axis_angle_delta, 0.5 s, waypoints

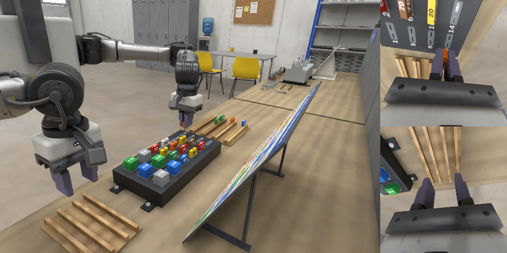R 564 -198 134, 0 0 -100, 0 -100 0, 40. L 517 237 91, 0 0 -100, -100 -1 0, 8. Base. Camera 928 -386 409, -49 77 -41, 84 55 3

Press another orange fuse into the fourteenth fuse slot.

right position: 0.0 0.0 0.0
left position: -0.8 -6.0 -1.2; rotation: -0.98 0.06 0.18 0.2; gripper: 0.0
base: 0.0 0.0 0.0
